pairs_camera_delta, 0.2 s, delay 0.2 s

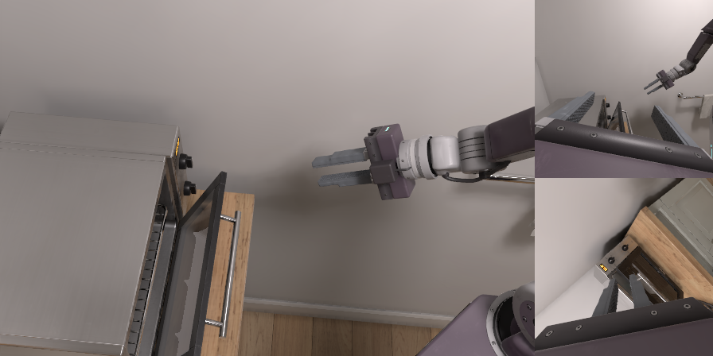R 97 -12 978, -84 11 52, 33 88 34, 24. L -118 249 654, 18 -78 60, 93 33 15, 110. Camera 1983, 3 -55 -84

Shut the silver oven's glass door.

R: position x=-58 y=+19 z=+45 rotation rx=+41.4 ry=-5.7 rz=-28.7 | L: position x=+0 y=+0 z=+0 rotation rx=+0.0 ry=+0.0 rz=+0.1
